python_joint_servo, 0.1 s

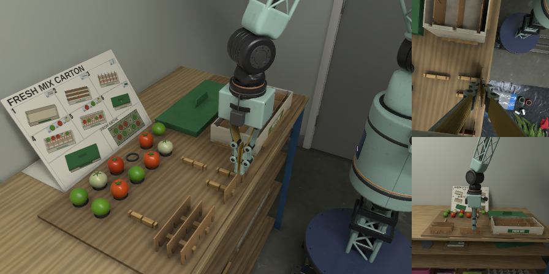R joints -52 34 122 0 24 142, 423 494 80, 0 0 -100, -100 0 0, 2. Torso joints 147. Base. Camera 161 1184 695, 39 -72 -58, -88 -48 1
arm.servo_j([-0.899, 0.591, 2.130, -0.003, 0.423, 2.476])
arm.gripper.move(0.002)
torso.move(0.147)
base.move(0.000, 0.000, 0.000)

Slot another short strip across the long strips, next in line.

arm.servo_j([-0.899, 0.577, 2.128, -0.003, 0.438, 2.476])
arm.gripper.move(0.000)
